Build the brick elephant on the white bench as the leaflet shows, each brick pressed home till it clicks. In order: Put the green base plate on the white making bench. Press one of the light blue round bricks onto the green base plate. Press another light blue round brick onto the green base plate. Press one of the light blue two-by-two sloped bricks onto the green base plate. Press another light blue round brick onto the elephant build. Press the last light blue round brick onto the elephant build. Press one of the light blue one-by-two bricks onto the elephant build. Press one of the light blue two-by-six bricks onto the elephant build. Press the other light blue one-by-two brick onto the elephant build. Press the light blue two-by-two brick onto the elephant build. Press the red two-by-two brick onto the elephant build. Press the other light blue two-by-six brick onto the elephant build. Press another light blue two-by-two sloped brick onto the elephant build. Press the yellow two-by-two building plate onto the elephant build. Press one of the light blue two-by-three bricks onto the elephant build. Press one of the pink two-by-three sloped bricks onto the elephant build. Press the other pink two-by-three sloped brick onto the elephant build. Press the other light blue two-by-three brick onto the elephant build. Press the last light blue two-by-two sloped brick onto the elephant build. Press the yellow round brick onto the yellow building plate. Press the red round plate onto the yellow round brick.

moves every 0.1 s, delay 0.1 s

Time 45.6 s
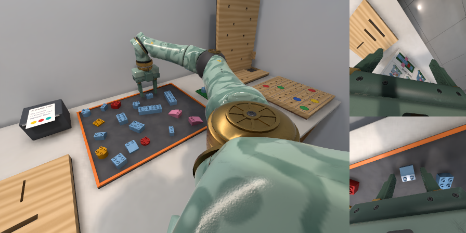C539 R468592403500600500586500551058e529542363 L415541226500600500472500404110e428496156 E427539

hold
R501500500501500500500
R501499500501500500460
R500499500500500500460
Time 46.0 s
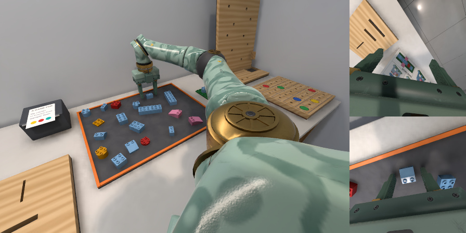C539 R468594403500600500586500551056e529542363 L415541226500600500472500404110e428496156 E427539

R500500499500500500460
hold
hold
hold
R501488500500501500500
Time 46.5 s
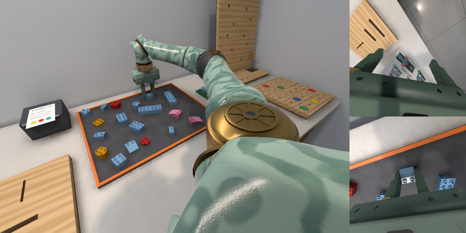C539 R468594403500600500586500551031e529542363 L415541226500600500472500404110e428496156 E427539

R502477500500503500500
R504474499500512501500
R508477498500522500500
R516483496500527500500
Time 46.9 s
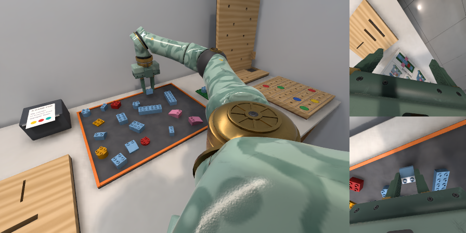C539 R469586403500600500590500543031e529541363 L415541226500600500472500404110e428496156 E427539

R524489495500528500500
R529494495499528500500
R530496494499527500500
R531497494500527500500
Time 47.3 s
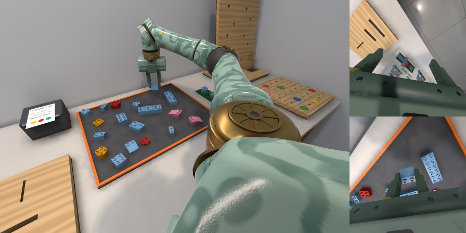C539 R478581402500600500600500502031e538539362 L415541226500600500472500404110e428496156 E427539

R532497494500528500500
R532497494499528500500e528502492
R532498494500528500500e527504491
R531498494500527500500e527504489
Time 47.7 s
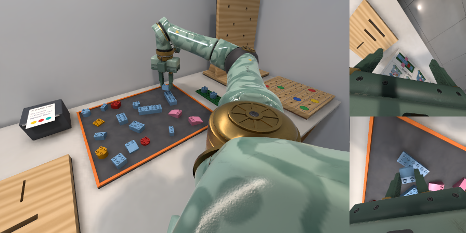C539 R492580399500600500592500461031e551539359 L415541226500600500472500404110e428496156 E427539

R532498494499528500500e526503488
R532499494500528500500e523504489
R532499494500528500500
R532499494500528500500
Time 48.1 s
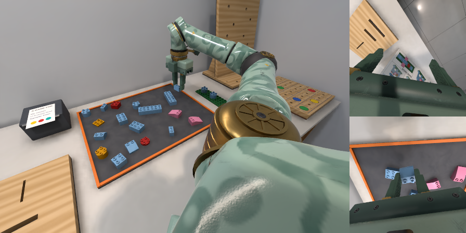C539 R506580397500600501567500426031e562541354 L415542226500600500472500404110e428496156 E427539

R531499494500527500500
R531500494500527500500
R531501494500527500500e521497484
R532501494499528500500e521495483
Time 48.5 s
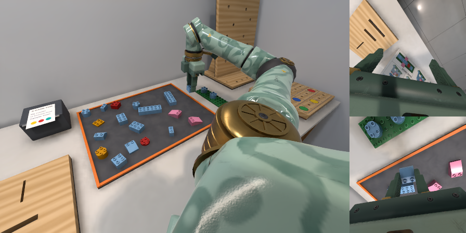C539 R519580394500600501531501405031e572543348 L415542226500600500472500404110e428496156 E427539

R532500494500528501500
R531501494500527501500
R531502493500527500500e517499482
R532502494500528499500
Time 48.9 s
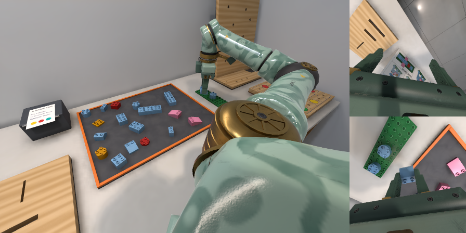C539 R533581392499600500488500401031e581544340 L414542226500600500472500404110e428497156 E427539

R532502494500528500500
R531503494500528500500
R530504494500527500500e513500482
R527506495500527500500e511502484
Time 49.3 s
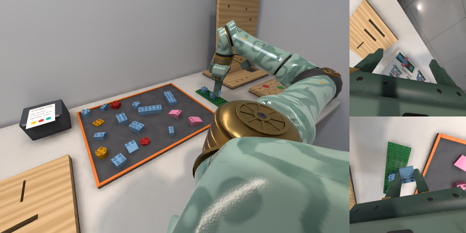C539 R547582390500600500448500415031e588544332 L415542226500600500472500404110e428496156 E427539

R522508496500524500500e507507489
R515509497500519500500e504508493
R508507498500513500500e502508496
R503504499500507500500
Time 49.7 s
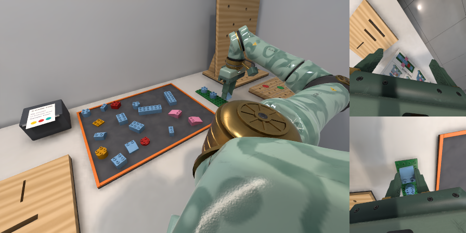C539 R557585388500600500421500439031e592546327 L415542226500600500472500404110e428496156 E427539

hold
hold
hold
R500503500499500501500
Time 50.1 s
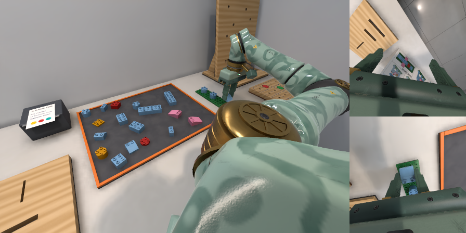C539 R557586388500600500417500444031e592548326 L415542226500600500472500404110e428496156 E427539

R500507500498500501500
R500510500
R500511500
R500510499
